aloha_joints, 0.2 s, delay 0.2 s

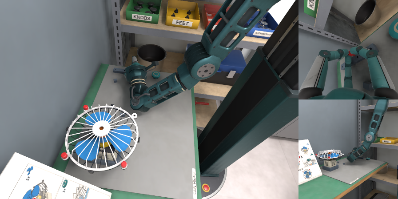R joints -7 11 39 -106 -99 -51, 395 -205 51, 16 -92 -37, -7 37 -93, 8, tips 0 -8 148, 13 7 150, -12 7 150. Torso joints 760. Base. Camera 362 426 578, -6 -63 -77, -100 0 8
[-0.118, 0.190, 0.681, -1.850, -1.734, -0.889, 0.05, 0.000, -0.008, 0.148, 0.013, 0.007, 0.150, -0.012, 0.007, 0.150, 0.760, 0.000, 0.000, 0.000]

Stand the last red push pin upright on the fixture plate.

[-0.139, 0.248, 0.527, -1.819, -1.773, -0.799, 0.00, 0.000, -0.009, 0.149, 0.003, 0.002, 0.146, -0.003, 0.002, 0.146, 0.760, 0.000, 0.000, 0.000]
